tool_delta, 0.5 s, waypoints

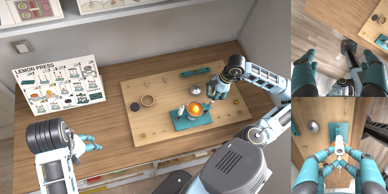R 319 921 489, -17 98 -7, 25 -2 -97, 16, tips 18 -16 131, 19 16 131, -19 6 127, -19 -6 127. L -202 661 138, 0 100 0, 72 0 69, 112, tips 19 66 131, 19 -66 131, -19 -66 131, -19 66 131. Base. Camera 2047, 0 89 46, 100 0 0

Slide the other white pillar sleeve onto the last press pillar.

R514499570500500500485t500510496i500484494m500496498r500504498 L500500500
